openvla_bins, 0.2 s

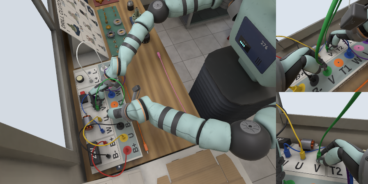R -178 66 754, 0 93 36, -100 3 -7, 0, tips 10 31 104, 13 48 106, 6 38 53. L -92 82 720, -6 9 99, 97 -23 8, 0, tips 9 -33 104, 15 -36 103, 5 -37 53. Base. Camera 746, -3 -45 -89

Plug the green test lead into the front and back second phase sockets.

128 128 128 128 128 128 0 128 128 128 128 128 128 128 128 128 128 131 135 128 128 128 0 128 128 128 128 128 128 128 128 128 128 128 128
